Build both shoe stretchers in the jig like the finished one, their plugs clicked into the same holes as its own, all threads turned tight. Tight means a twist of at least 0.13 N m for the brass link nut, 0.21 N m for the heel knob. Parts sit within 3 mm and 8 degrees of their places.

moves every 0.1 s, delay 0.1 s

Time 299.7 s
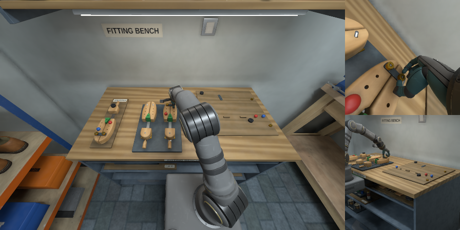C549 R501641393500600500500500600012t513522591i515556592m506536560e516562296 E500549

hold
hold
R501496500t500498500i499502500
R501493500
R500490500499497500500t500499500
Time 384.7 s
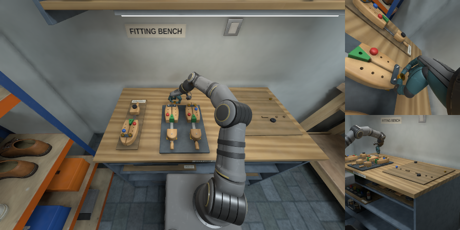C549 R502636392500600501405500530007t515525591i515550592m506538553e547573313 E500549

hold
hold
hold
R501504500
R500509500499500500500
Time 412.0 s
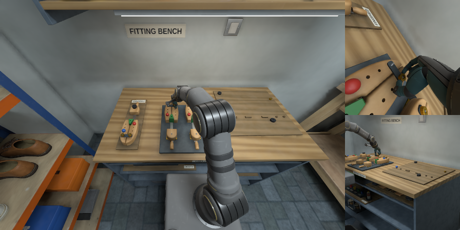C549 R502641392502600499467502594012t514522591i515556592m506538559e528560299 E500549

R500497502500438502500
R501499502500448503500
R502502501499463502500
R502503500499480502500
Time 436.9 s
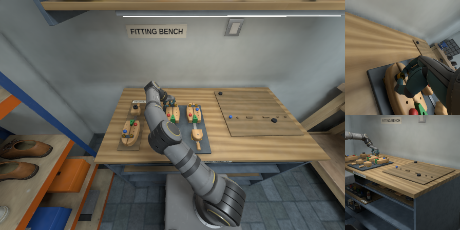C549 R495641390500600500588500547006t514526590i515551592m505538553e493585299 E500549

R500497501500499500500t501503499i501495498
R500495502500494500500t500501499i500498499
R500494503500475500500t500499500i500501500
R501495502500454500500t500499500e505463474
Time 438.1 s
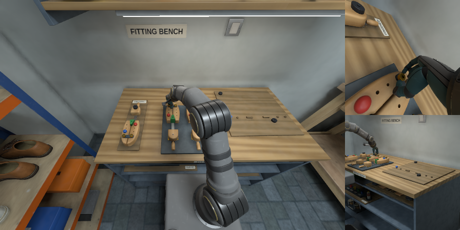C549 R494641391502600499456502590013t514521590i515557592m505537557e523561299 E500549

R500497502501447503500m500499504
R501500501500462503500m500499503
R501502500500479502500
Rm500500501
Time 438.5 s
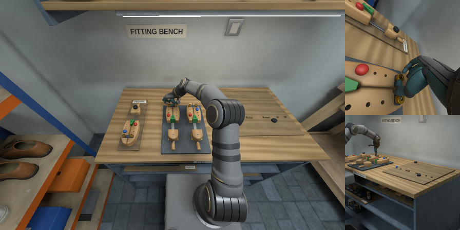C549 R494640391500600500413500549012t515522590i515557591m505536561e537568309 E500549

hold
hold
R502499500t500504500i500496500
Rt500505500i500495500
R502499500500501500500i500495500
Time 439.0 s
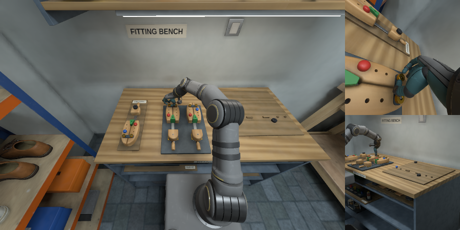C549 R494641391500600500411500545011t515522590i515556591m505537562e539569310 E500549

R501499500500502500500t500498500i501495500
R501499500500503500500i500499500
R501500500500507500500t500501499i500498499
R501500500500523500500t500504498i500496497m500500497
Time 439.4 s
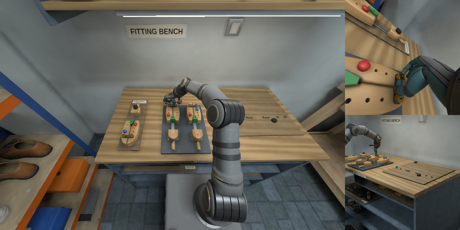C549 R494640391500600500412500547008t515523591i515552592m505537562e539569310 E500549

R501500500499541500500t500504499i501497498
R502500499499552499500t500501500i500498499
R501500499500556499500t500501500m500500497
R501500499501557500500t501502499i501497499
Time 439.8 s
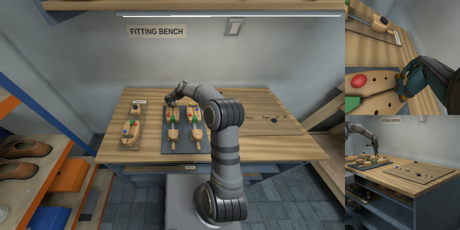C549 R494641391500600499438501579006t514525590i515551591m505537559e532563304 E500549

R501499500501557500500t501503499m500500497e430506472
R501498500501557500500i501496498m500500497
R501496500501557499500t500503499i500495498
R500496500501557498500m500500498
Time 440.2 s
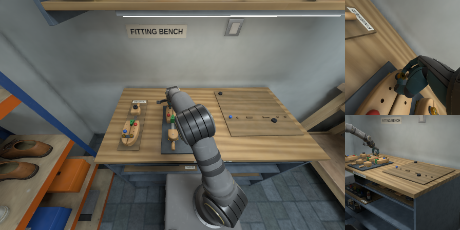C549 R495642391499600498505502600006t514525590i516551591m506537556e510564294 E500549

R500496500501557498500t501506498i501493498m500501498
R500497500501557499500
R499498499501554499500t502507497
R499499499500537499500
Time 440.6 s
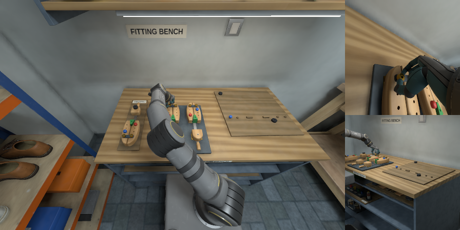C549 R495641391499600500569501572006t514525591i515550592m506538553e494578294 E500549

hold
hold
hold
R500499500500499500500t501505498i501495498
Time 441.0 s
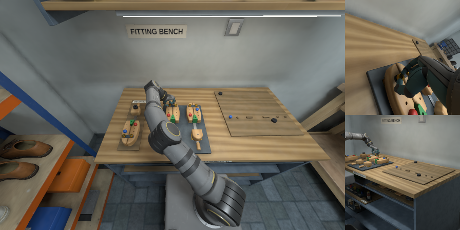C549 R495641391500600500589500546006t514525591i515550592m506538553e493586300 E500549

R500498500500494500500t500502499i500498499
R500497501500475500500t500499500i500501500
R501497502499454500500t500498500i500501500
R501497501499440500500t500498500i500502500
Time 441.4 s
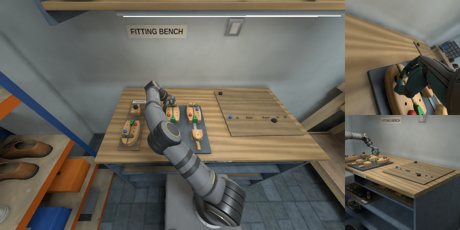C549 R495640391500600501584500555007t514525591i515551592m506538553e493584298 E500549

R502499500499436500500t500497500i500503500
R501501500500436500500t499496500i499504500
R500501501500437501500t500498500i500504500m500499503
R500499501501439501500t500501500i499503499m500499506
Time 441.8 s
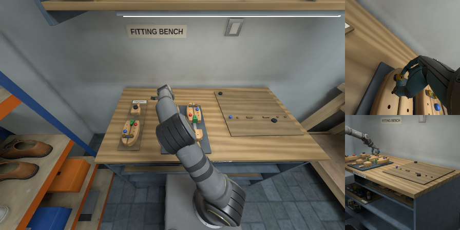C549 R495640391500600499521501598012t514521591i515554593m506538553e504566293 E500549

R500496502501440501500i500501499m500499506
R500495502501439501500m500500505
R500496502500438502500m500500504
R500498502500447503500e534524530
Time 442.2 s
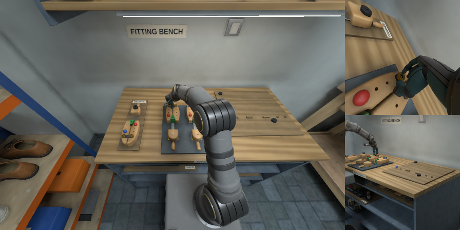C549 R494640391502600500447502585012t514522591i515557592m506536559e528561301 E500549

R501501502500462503500
R501503501500479502500
hold
hold
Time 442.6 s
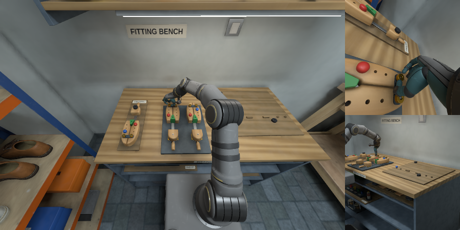C549 R494640391500600501411500547012t514522591i515557592m505536562e538569310 E500549

R500499499499500500500
hold
R501500500
Rt501501500i500499500
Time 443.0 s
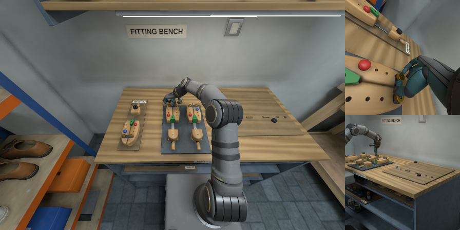C549 R494640391500600500411500545012t514522591i515557592m505536562e538569310 E500549

R501500500t501505500i500495500
R500499500
R499499500500501500500i500495500
Rt500498499i500499499
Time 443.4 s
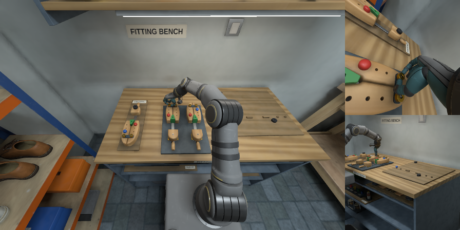C549 R494641391500600500411500545007t515525591i515553592m506536562e538569310 E500549

R500499500500503500500t500501498i501498498
R501499500500505500500t501505497i501496497m500500497
R501499500500518500500t501507497i501495498
R501499500500535500500
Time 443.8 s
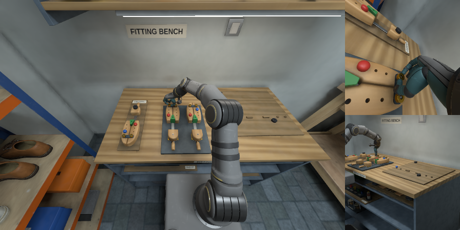C549 R494641391500600500412500548007t514524590i515552591m506536561e537569310 E500549

R501500499500550500500t501506498i501495499m500500497
R501500499500556500500
R501500499500557500500t501506498i500495498m500500497
R501500499500557500500i500494498m500500497
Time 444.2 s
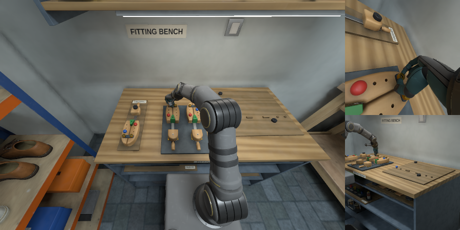C549 R494641391500600499448501586005t514526590i516551591m506537557e529562302 E500549

R501500500500557499500
R501499500501557499500
R501498500501557498500m500501498
R500498500501557498500
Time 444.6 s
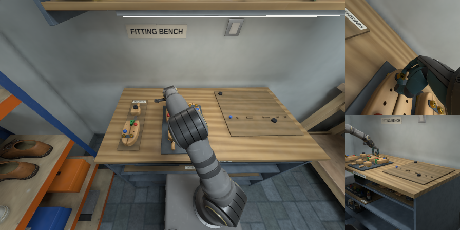C549 R495641391499600498517502599005t514526590i515551591m506537555e506565293 E500549

R500498500501557499500
R500499500501556499500
R500500500501543499500
R500500499500524499500
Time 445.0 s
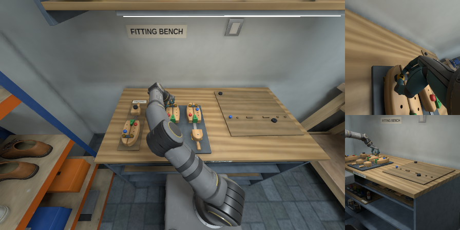C549 R495640391499600500577501564006t514526590i515551592m506538553e493581296 E500549

hold
R501500500
R501500500t502505498i501495497
Rt501503499i500497498
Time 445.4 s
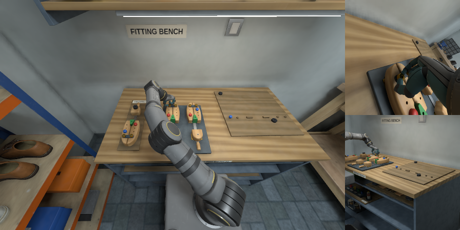C549 R495641391500600500589500546006t514526590i515551592m506538553e493586300 E500549

R501499500500499500500t500501500i500499500
R501498500500497500500t499500500i500500501
R501497501500484500500t500499500i500501500e496488487
R501497501500466500500t500498500i500502500
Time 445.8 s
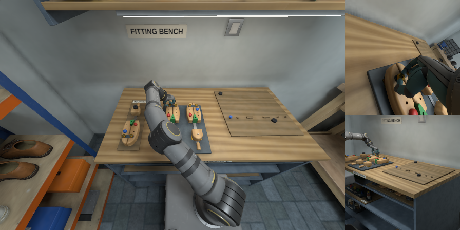C549 R495640391500600500588500547007t514525590i515552592m506538553e493586300 E500549

R502497501500453500500t500497499i500502499
R502498500500447500500t500496500i500503500
R501500501500446500500t500498500i500504500m500500501
R500500501500446500500t500500501m500499505
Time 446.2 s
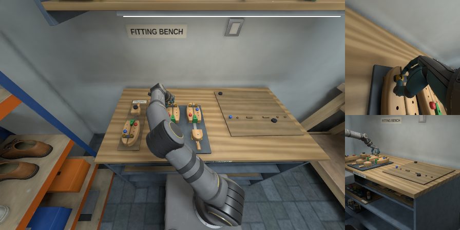C549 R495640391500600500554500584011t514522590i515554592m506538553e495574292 E500549

R500500501500446500500t500501500m500500505
R500499501500446501500m500500505
R501498502500446501500m500500505
R500496502500446501500
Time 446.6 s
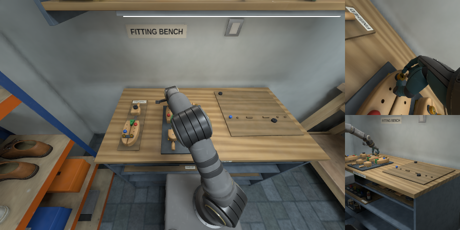C549 R494641391501600499489501599012t514522590i515557592m506537558e514562295 E500549

R500496502500446501500
R500497502500446502500
R501499502500454502500m500500501
R501502501500466502500
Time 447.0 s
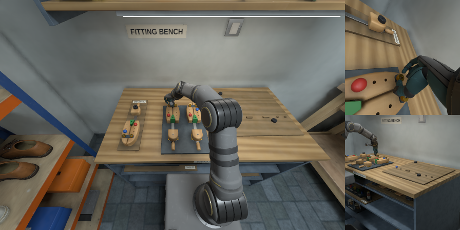C549 R494640391502600500429501570012t514522590i515557592m506537562e533564305 E500549

R501504500500481501500
hold
hold
hold
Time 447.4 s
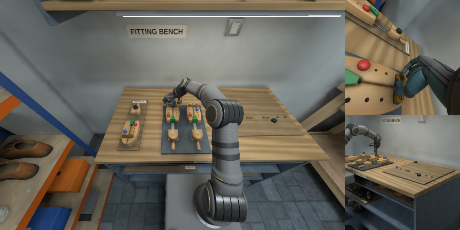C549 R494641391500600501411500545012t514522590i515557592m506537562e538569310 E500549

Rt501501500i500498499
R500499500t501505500i500494499
R500499500499501500500
R500499500500502500500i500495500
R500499500500503500500t500498500i501495500
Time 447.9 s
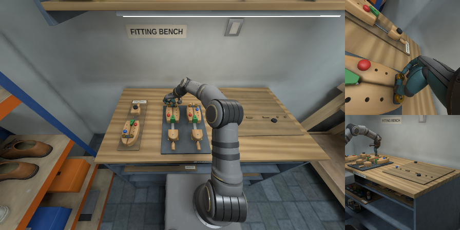C549 R494641391500600500411500545007t515525591i515553591m506537562e538569310 E500549

R500499500500507500500t500499500i500499500
R501500500500523500500t500502498i500498498m500500499
R502500500500541500500t501506497i501496497m500500497
R502500499500552500500t500503499i500498499
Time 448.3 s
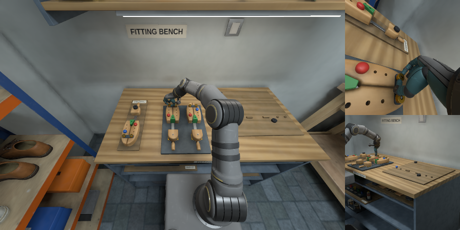C549 R494641391501600500416500555007t514524591i515551591m506537562e537567308 E500549

R501500499500556500500t501503499m500500497
R501501499500557500500i501497499m500500497e437495470
R501500499500557500500t501504499i501495498
R501499500501557499500t501504499m500500497
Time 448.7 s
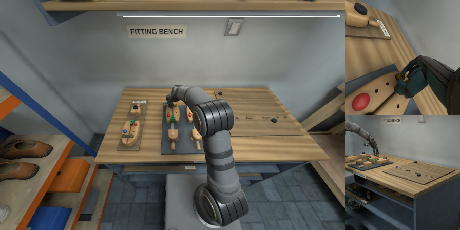C549 R494642391500600499469501595006t514525590i515551591m506537558e522561299 E500549

R501497500501557499500
R500497500502557498500t501506498i501493497m500500498
R500497500501557498500m500500498
R500498500501557498500
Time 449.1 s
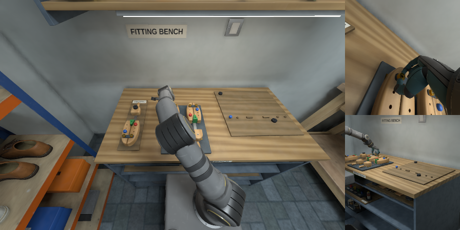C549 R495641391499600499539502592006t514525590i515551591m506537555e499570292 E500549

R500499499501554499500
R500499499500537499500m500501498
hold
R500500500499505500500
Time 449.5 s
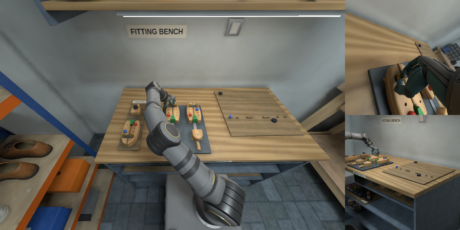C549 R495641391500600501587500550006t514525591i515551592m506537554e492586299 E500549

R500500500500501500500
hold
hold
R500498500499498500500t501505498i501495498
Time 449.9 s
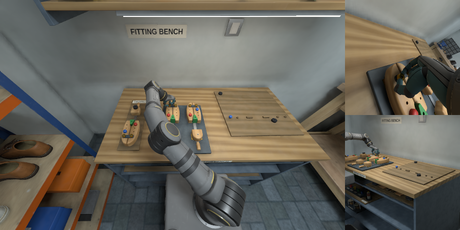C549 R495641391500600501589500546006t514525591i515551592m506538552e492587300 E500549

R500497500499493500500t500502499i500498499
R500496501500474500500t500499500i500501500
R501496502500454500500t500498500
R501498501500440500500t500498500i500502500
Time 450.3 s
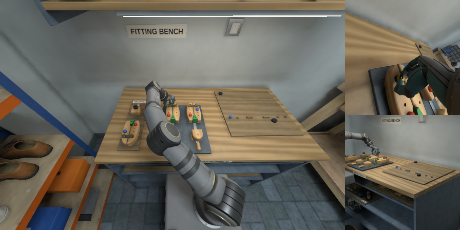C549 R495640391500600500579500562008t514524591i515551592m506538552e492584298 E500549

R502500500499436500500t500497500i500503500
R501501500500436501500t500497500
R501500501500438501500i500504500m500500502
R500499501501439501500t500501500m500499505
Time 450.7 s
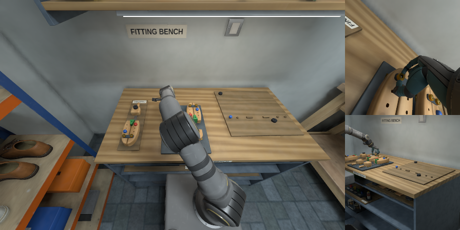C549 R495641391500600499511501599012t514521591i515554592m506538552e504566293 E500549

R499497502501440500500i499502500
R499496502501439501500m500500505e560506530
R500496502500438502500m500500505
R500498502500447503500
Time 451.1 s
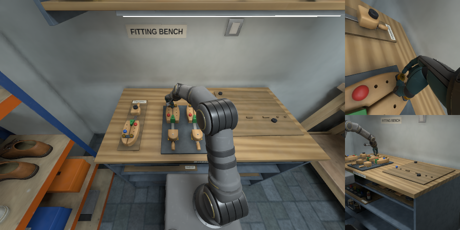C549 R494641391502600500439502579012t514522591i514557592m506537558e528562301 E500549

R501501502500462503500m500500503
R501503501500479502500
hold
hold
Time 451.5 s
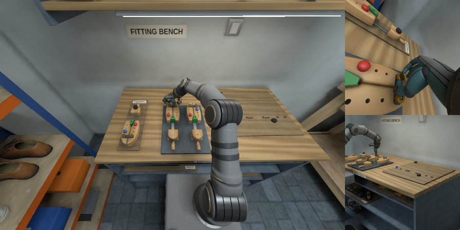C549 R494641391500600501411500545012t514522591i514557592m506537562e537569310 E500549

R501500500499500500500t501500500
hold
hold
R501499500t500501500i500499500
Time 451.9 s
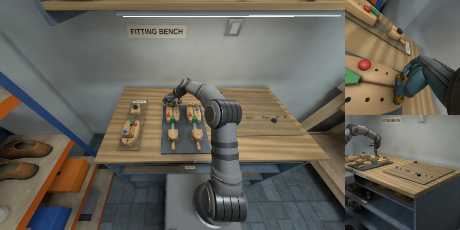C549 R494641391500600500410500545012t515522591i514557592m506537562e537569310 E500549

R501499500500501500500t500505500i501495500
hold
R501499500500502500500t500499500i501495500
R500499500500503500500i501495500
R500499500500508500500t500500499i500498499
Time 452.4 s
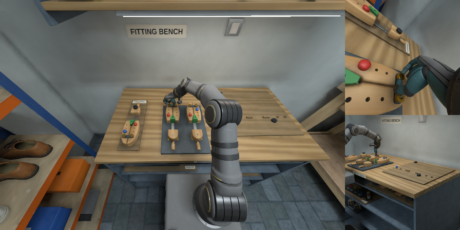C549 R494641391500600500411500546008t514524591i515552592m506537562e537569310 E500549

R501500500500523500500t500504498i500497497m500500498
R502500500500540500500t500506498i500496497m500500497
R502500499500552500500t500504498i500497498
R501500499500556500500t501504499i501497499m500500497
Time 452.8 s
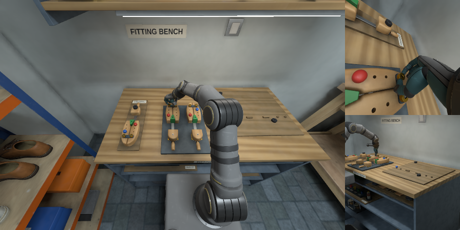C549 R494641391500600499431501573006t514525590i515550591m506537560e534565306 E500549

R501500499500557500500t501504499i501496499
R501500499500557500500i501495498m500500497
R501499499501557499500
R501498500501557498500t501505498i501493497m500500497
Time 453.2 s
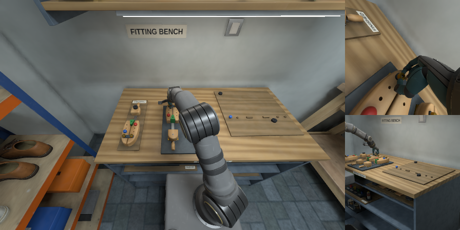C549 R495642391499600498496502600006t514525590i515551591m506537557e515562296 E500549

R500497500501557498500i501493498
R500497500501557499500t501506498m500500498e456547502
R500498500501557499500
R500499499500553499500m500501498
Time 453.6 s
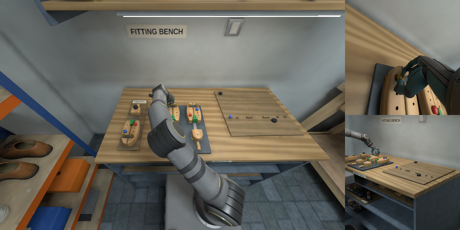C549 R495641391499600500563501578006t514525591i515550592m506537554e495575293 E500549

R500500499500537499500
hold
hold
hold
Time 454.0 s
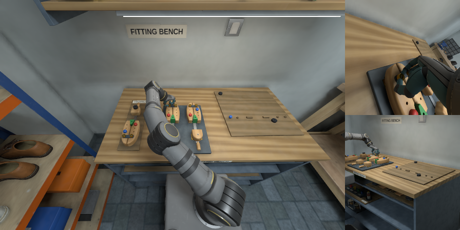C549 R495641391500600501589500546006t514525591i515550592m506538552e492587299 E500549

R500498500499499500500t501505498i500495498
R500497500499494500500t500502499i500498499
R500497501500475500500t500499500i500501500
R501497501500454500500t500498500
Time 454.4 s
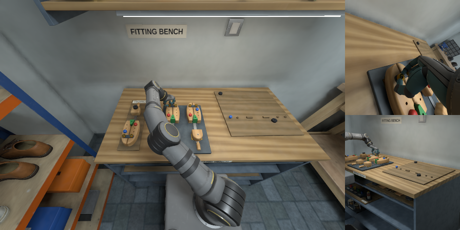C549 R495641391500600500586500550007t514525591i515551593m506538552e492587299 E500549

R501497500500440500500t500498500i500502500
R502499500500436500500t500497500i500502500
R501501500500436500500t499496500i500504500
R501501501500437500500t500498500i500504499m500499502
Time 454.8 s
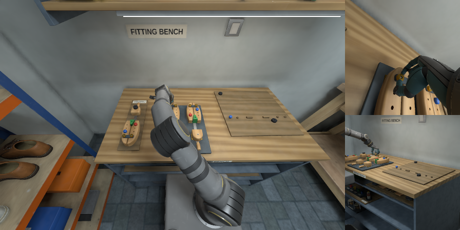C549 R495641391500600499531501595011t514522591i515553593m506538552e498571292 E500549

R500498501500439501500t500501500m500499505
R500496502501440501500
R500495502501439501500m500500505
R500496502500438502500i499500500m499500505e549518533
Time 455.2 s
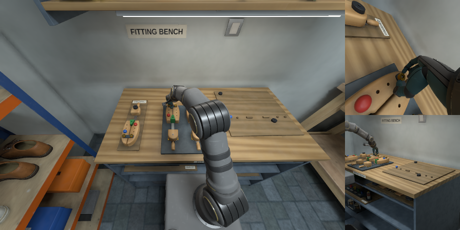C549 R494641391502600499456501590012t514522591i515556592m506537557e522561299 E500549

R500498502500447502500
R501502502500462503500t501500500m500500503
R501503501500479502500
hold
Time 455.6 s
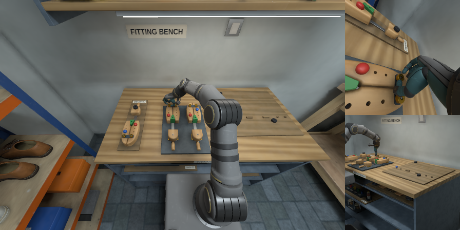C549 R494641391500600501412500548012t514522591i514557592m505537562e536567308 E500549

hold
hold
Rt500504500i500496500
R501499499499501500500t500505500i501495500
Ri501495500
